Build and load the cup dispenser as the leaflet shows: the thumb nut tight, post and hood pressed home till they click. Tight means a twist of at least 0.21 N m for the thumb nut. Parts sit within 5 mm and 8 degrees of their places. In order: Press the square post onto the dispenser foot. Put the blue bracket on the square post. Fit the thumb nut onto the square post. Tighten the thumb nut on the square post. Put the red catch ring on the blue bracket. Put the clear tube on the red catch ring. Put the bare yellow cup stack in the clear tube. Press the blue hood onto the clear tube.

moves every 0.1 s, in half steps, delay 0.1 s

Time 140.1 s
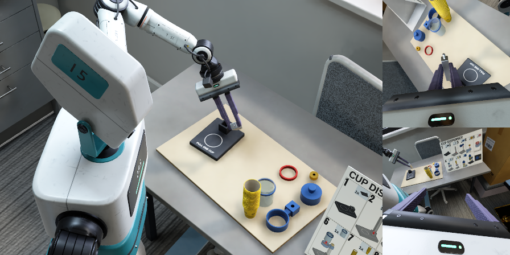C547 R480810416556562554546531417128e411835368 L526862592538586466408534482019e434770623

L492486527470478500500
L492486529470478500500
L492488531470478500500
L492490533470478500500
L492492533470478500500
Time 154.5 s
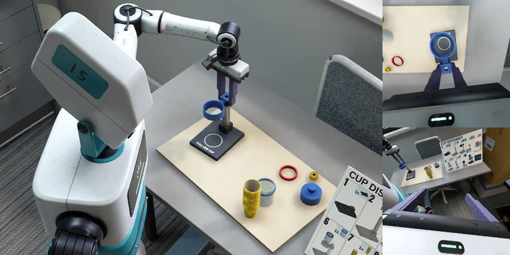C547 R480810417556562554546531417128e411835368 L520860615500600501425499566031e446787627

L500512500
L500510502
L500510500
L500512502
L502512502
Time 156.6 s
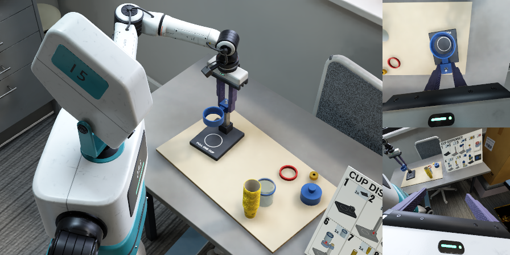C547 R480810417556562554546531417128e411835368 L520866615500600500425500566037e447787627

hold
hold
L500492500
L502468500500498500500
L504446498500492500500
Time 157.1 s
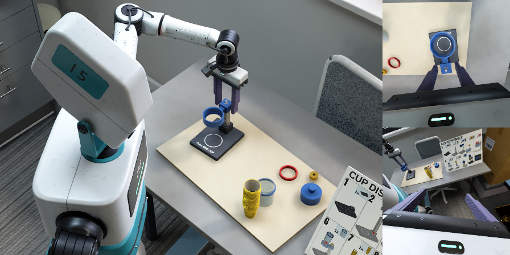C547 R481810417556562554546531417128e411835368 L520863615500600500424500565055e446787627

L510432493500482500500
L525434480500474502500
L548456463500468502500
L567480450500466500500
L577494441500466500500
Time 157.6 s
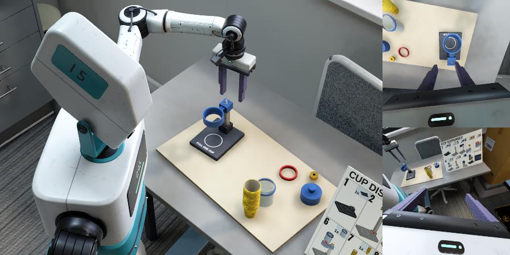C547 R480810417556562554546531417128e411835368 L530849607500600500410500544055e458791626

L578500439500466500500
L578504439500466500500
L578510439500466498500
L577522441500466498500e580520459
L575532443500466498500
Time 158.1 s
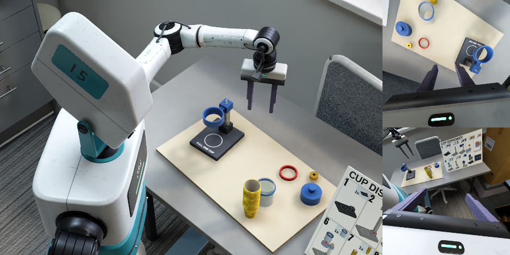C547 R480810417556563554546531417128e411835368 L550851592499600500401499516055e484800617

L573542446500466498500
L567554448500466498500
L563560452502466498500
L561564454502466498500
L561566454500466498500
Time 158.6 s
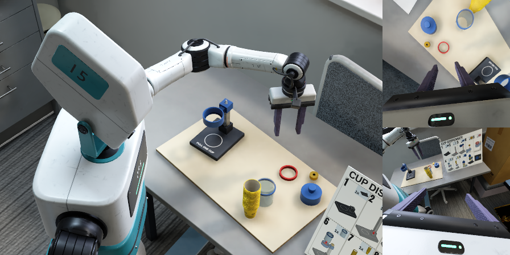C547 R480810417556562554546531417128e411835368 L569864578499600500402499482055e501807603

L563566454500466498500
L561564454500468498500
L556558459500470498500
L546546469500476498500
L533532480502484496500
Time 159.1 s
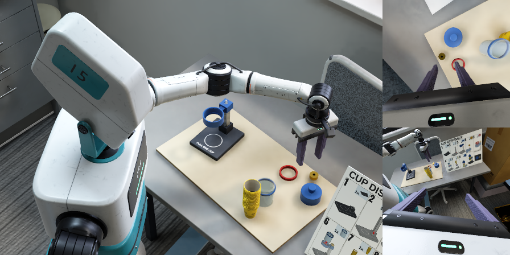C547 R481810416556563554546531417128e411835368 L586882565498600499412498452055e514812582

L515516491
hold
hold
hold
L500514502
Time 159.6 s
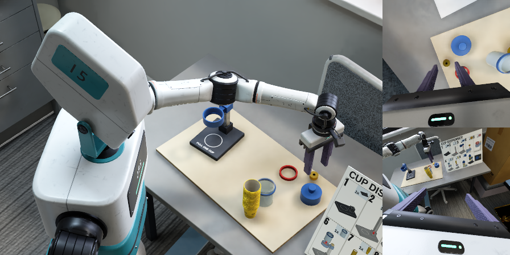C547 R480810417556562554546531417128e411835368 L588884564500600500414500449055e515812580

L500530502
L500538500
L500538500
L500534500
L500526500
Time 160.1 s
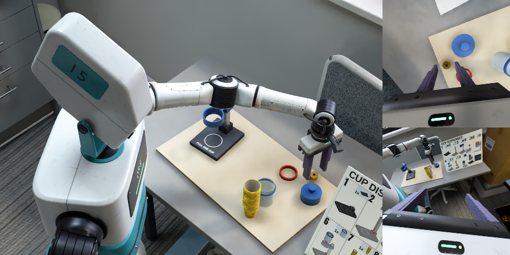C547 R480810417556562554546531417128e411835368 L588892564500600500414500449055e515816578

L500516500
hold
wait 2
L500500500500500500460
L500500500500500500460
L500500500500500500460
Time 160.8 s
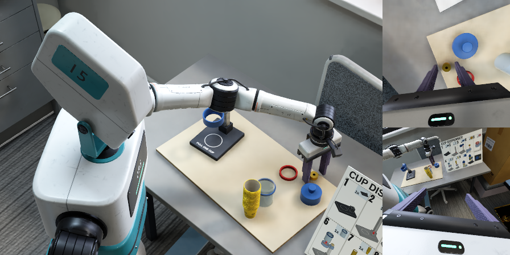C547 R480810417556562554546531417128e411835368 L588895564500600500414500449055e515817577

hold
L500500500500500500464
hold
L498486500
L496460502500498500500
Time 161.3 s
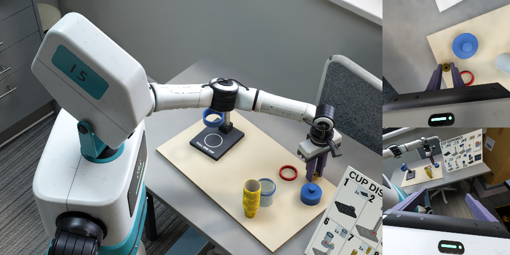C547 R481810417556562554546531417128e411835368 L588894564500600500414500449026e514816578

L485440513498490500500
L464430528498478502500
L448430539500468502500
L443432544500466502500
L441434544498464502500
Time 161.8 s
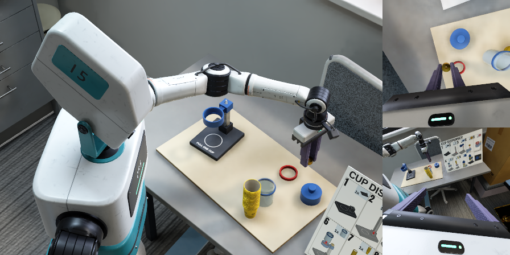C547 R480810417556562554546531417128e411835368 L577876572501600500427501432026e506811596

L441436544498464502500
L441436544500464502500
L441436546500464502500
L439440546498464502500
L437448548498464502500
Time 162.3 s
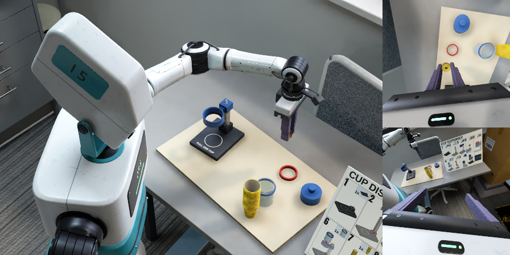C547 R481810417556562554546531417128e411835368 L561859584501600500454500411026e492805611

L435458550500464502500
L431468552500464502500
L427478554500464502500
L425486557500464502500
L425494559498464502500
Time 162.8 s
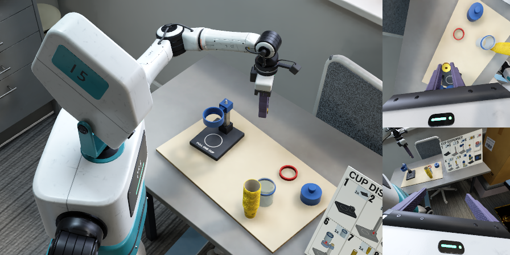C547 R480810417556562554546531417128e411835368 L543851597501600500484501401026e471797623

L425498559498464500500
L425504557500464500500
L429508552500466502500
L444514541500470502500
L466522526500476500500
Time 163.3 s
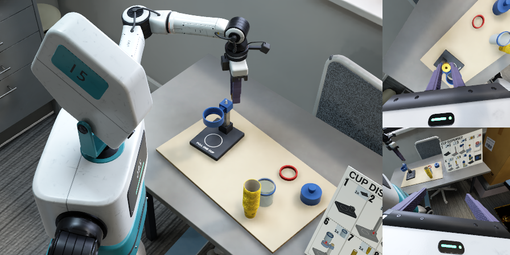C547 R480810417556562554546531417128e411835368 L522852613500600500520500402026e448786627

L483520513500486500500
L494508506500494500500
L500500502
hold
hold
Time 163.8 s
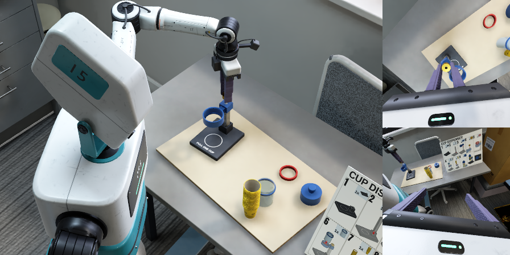C547 R480810417556562554546531417128e411835368 L520855615500600500527500404026e445784627

L500502500
L500508498
L500510498500500502500
L500510498
L500512500
L500512500
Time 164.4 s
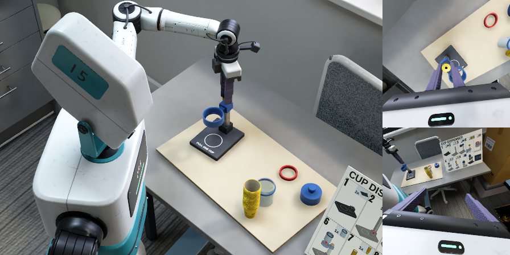C547 R481810417556562554546531417128e411835368 L520858614499600500527500404026e446784627

L500510500
L500508500
hold
hold
L500506500500542500500
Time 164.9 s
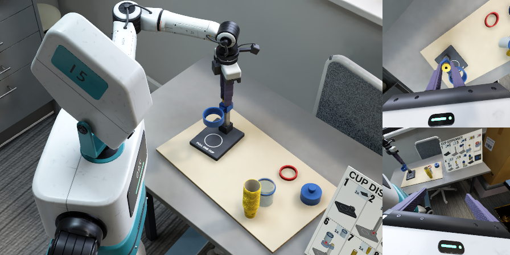C547 R480810416556562554546531417128e411835368 L520859614500600500527500404026e446784627

L500506500500584500500
L500506500500598500500
L500506500500600500500
L500506500500600500500e498508502
L500506500500600500500
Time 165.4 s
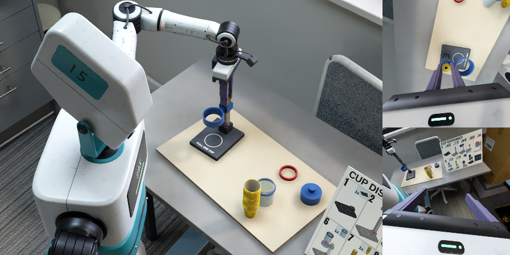C547 R480810416556562554546531417128e411835368 L520859614500600500443500418026e446785627

L500504500500602500500
L500504500500602500500
L500504498500600500500
L500504498498600500500
L500504498498600500500
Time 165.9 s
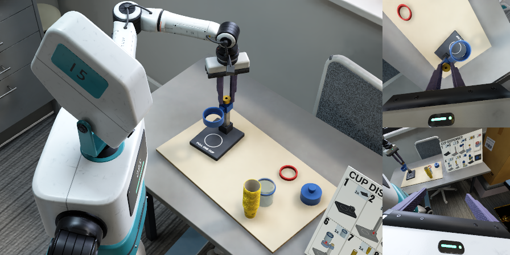C547 R480810417556562554546531417128e411835368 L520859614500600500400500508026e446785627

L500504498500600500500
L500504498500600500500
L498504500498600500500e500506500
L498504500500600500500
L498504498500602500500
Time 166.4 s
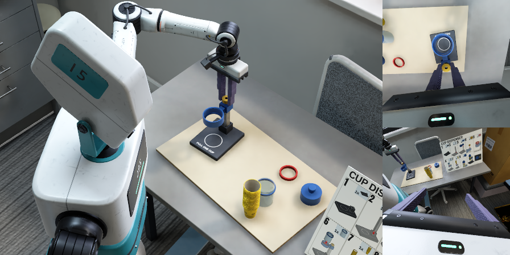C547 R480810416556562554546531417128e411835368 L520859614500600500448500586026e446785627

L498504500500602502500
L498504500500594502500
L498504500500558500500
hold
hold
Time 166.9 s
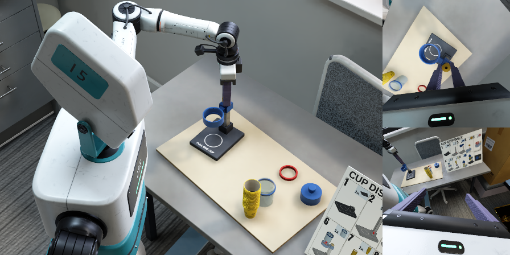C547 R480810416556562554546531417128e411835368 L520859614500600500500500600026e446785627

hold
L500500500
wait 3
L500500500500500500515
L500500500500500500511
hold
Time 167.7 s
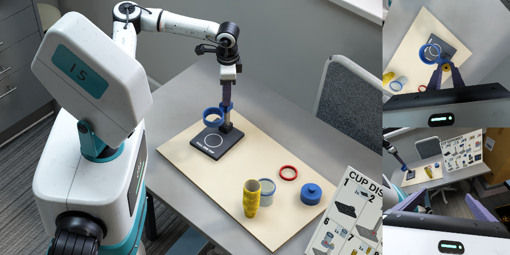C547 R480810417556562554546531417128e411835368 L520859614500600500500500600040e446785627

hold
hold
hold
hold
hold
L500502500500484500500
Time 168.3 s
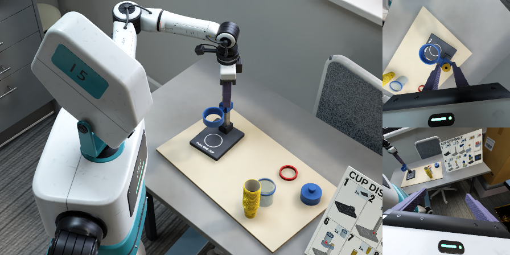C547 R480810417556562554546531417128e411835368 L520859614500600500500500600037e446785627

L498502500500442500500
L498502500500406500500
L500502500500394500500
L500500500500394500500
L500500500498394500500
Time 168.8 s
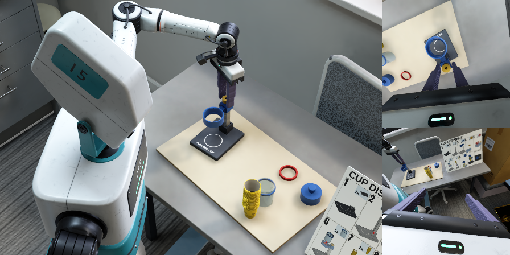C547 R480810417556562554546531417128e411835368 L520859614500600501435500576037e446784627

L500500500498392500500
L500500500500392500500e502504500
L500500500500394500500
L500500500500394500500
L500500500500392500500
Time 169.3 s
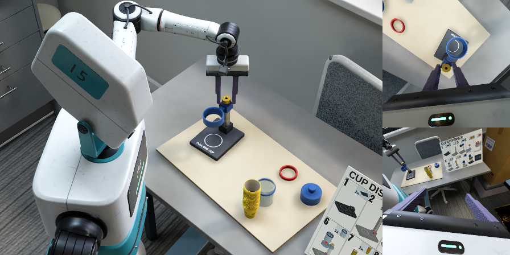C547 R480810417556562554546531417128e411835368 L520859614500600500404500473037e446784627

L500498500500392500500
L500498500500394500500e500502500
L500500500500394500500
L500502500500392500500
L500500500500392500500
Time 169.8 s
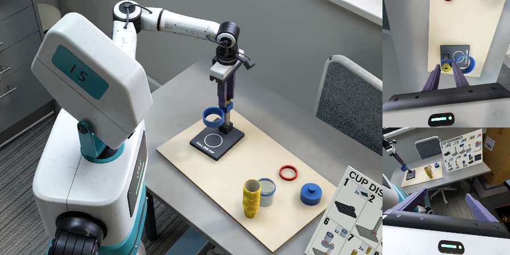C547 R480810417556562554546531417128e411835368 L520859614500600500463500407037e446784627

L500500500500394500500
L500498500502394500500e502502500
L500500500502394500500
L500500500500394500500
L500500500500392500500
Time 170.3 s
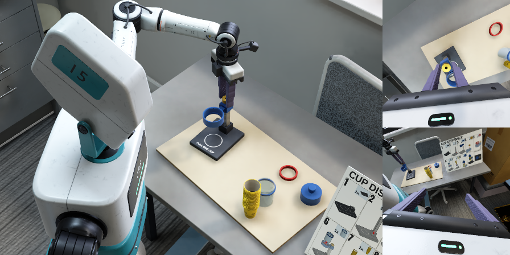C547 R480810417556562554546531417128e411835368 L520859614500600500568500427037e446783627

L500500500500392500500e498506502
L500500500500394500500
L502500500500394500500
L500502500500392500500
L500498500500392500500
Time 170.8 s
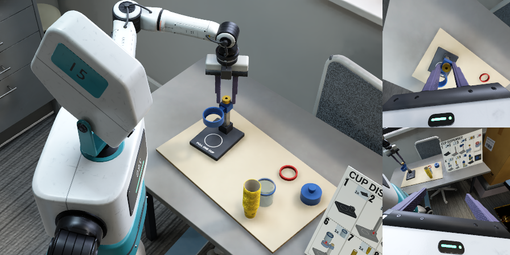C547 R481811417556562554546531417128e411835368 L520859614500600500598500521037e446783627

L498498500500394500500
L500500500500394500500
L500500500500410500500
L500500500500452502500
L500500500500486502500
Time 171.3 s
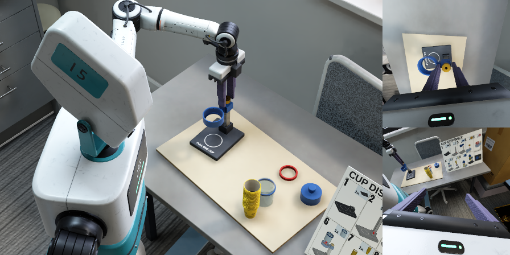C547 R480810417556562554546531417128e411835368 L520859614500600500551500586037e446783627

hold
hold
L500500500500500500463
hold
hold
hold
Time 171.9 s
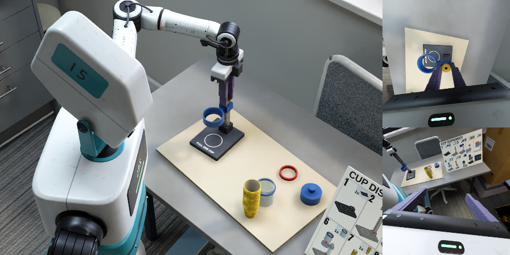C547 R480810417556562554546531417128e411835368 L520859614499600500550500587026e446783627

hold
hold
L500500500500518500500
L500500500500560500500
L500500500500594500500e498504500
L500500500500606500500
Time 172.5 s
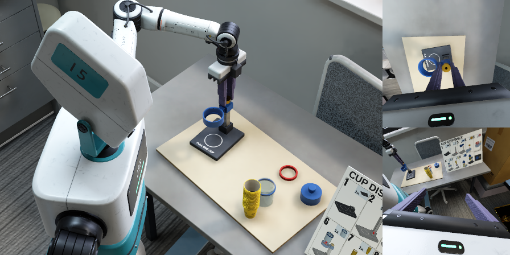C547 R480811417556563554546531417128e411835368 L520859614500600500580500560026e446783627

L500500500498608500500
L500500500498606500500
L500500498500606500500
L500500498500608500500e500504500
L500500500498608500500
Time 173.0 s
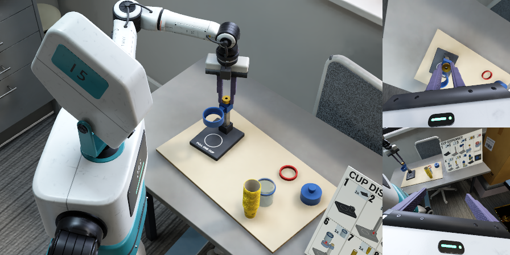C547 R480810417556563554546531417128e411835368 L520859614500600500588500453026e446783627

L498500500498608500500
L498500500500608500500
L498500498500606500500
L498500500500606500500e498510502
L498500500500608500500
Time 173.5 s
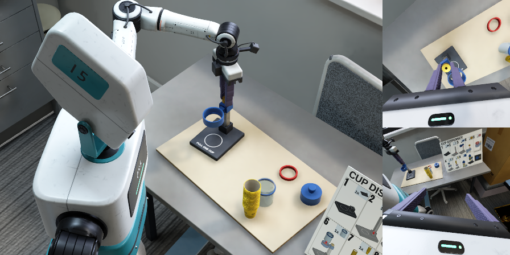C547 R481810416556562554546531417128e411835368 L520859614500600500515500401026e446784627

L498500500500608500500
L498500500500608502500
L498500500500608502500
L498500500500606500500
L498500500500606500500
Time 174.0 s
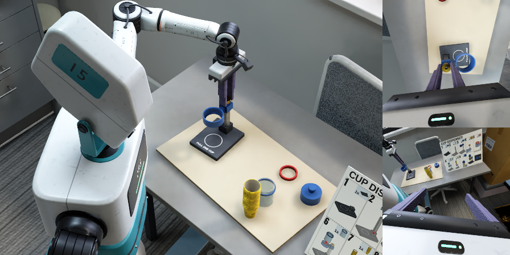C547 R481810417556563554546531417128e411835368 L520859614500600500423500436026e446784627

L498500500500608502500
L498500500500608502500
L500500500500608500500
L500500500500606500500e502506500
L500500500500606502500
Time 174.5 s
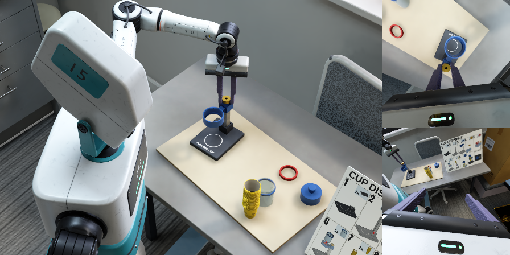C547 R480811417556563554546531417128e411835368 L520859614500600500406500533026e446784627

L500500500500608500500
L500500500500608500500
L500500500500608500500
L500500500500608500500
L500500500500590500500
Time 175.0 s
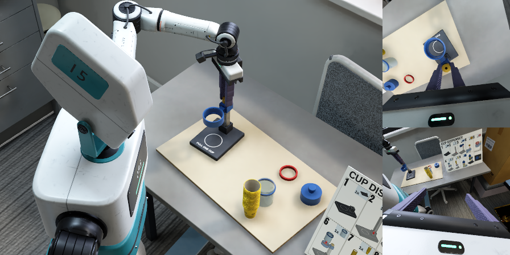C547 R480810417556562554546531417128e411835368 L520859614500600500489500599026e446784627

L500500500500548500500
hold
hold
L500500500500500500515
L500500500500500500511
hold
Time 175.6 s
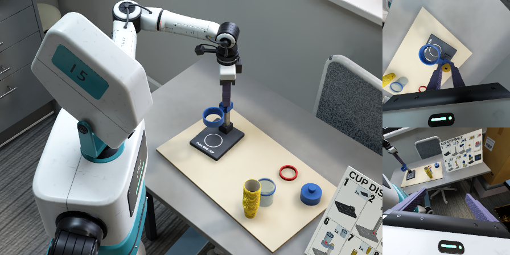C547 R480810417556562554546531417128e411835368 L520859614500600500501500600026e446784627

hold
L500500500500496500500
L500500500500462500500e498510502
L500500500500420500500
L500500500500400500500
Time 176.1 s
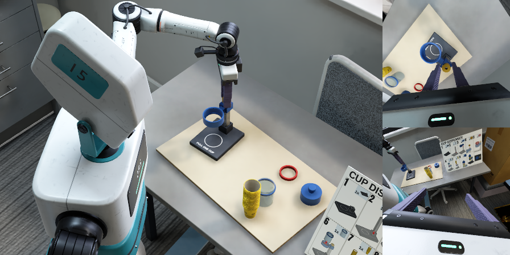C547 R480810417556562554546531417128e411835368 L520859614500600500462500592037e446785627

L500500500500394502500
L500500500500392500500
L500500500500394500500
L500500500500394500500
L500500500500392500500
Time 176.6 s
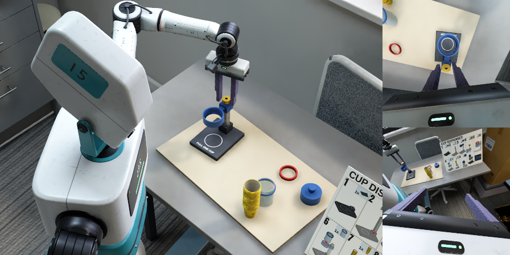C547 R480810417556562554546531417128e411835368 L520859614500600500401500515037e446784627

L500500500500392500500
L500500500500394500500e498502500
L500500500500394500500
L500500500500392500500
L500500500500392500500
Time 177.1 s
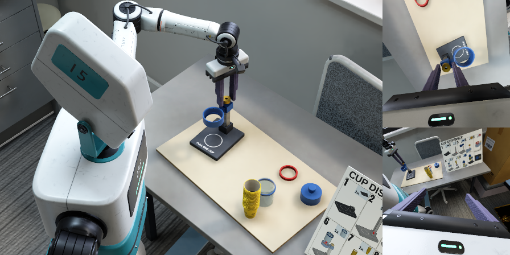C547 R480810417556562554546531417128e411835368 L520859614499600500436499423037e446784627

L500500500500394500500
L500500500500394500500e500502500
L500500500500392500500
L500500500502392500500
L500500500502394500500
